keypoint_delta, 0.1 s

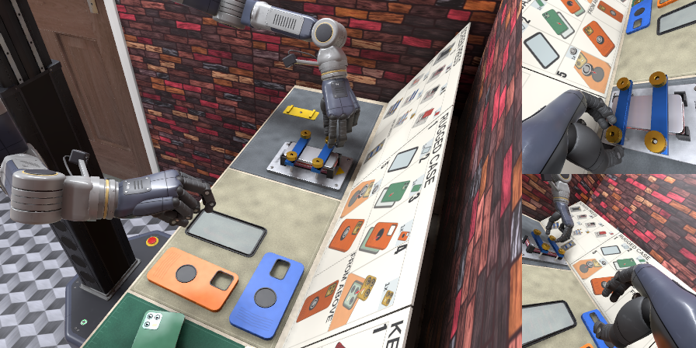R -132 492 470, 51 85 15, 81 -53 24, 37, tips 15 20 125, 24 73 125, 6 73 125, -10 40 66, -21 39 59. L 152 567 783, 0 100 1, -19 -1 98, 34, tips 15 -22 124, 24 -71 126, 6 -71 125, -10 -41 64, -21 -39 59. Base. Camera 635, -2 66 75, 100 3 0

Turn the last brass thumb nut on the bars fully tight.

R500500499504498502497503500t500500500r500501500l500500500 L500501498478499497522499505t501500500i500500500m500500500r500500501l500500500 B500500500
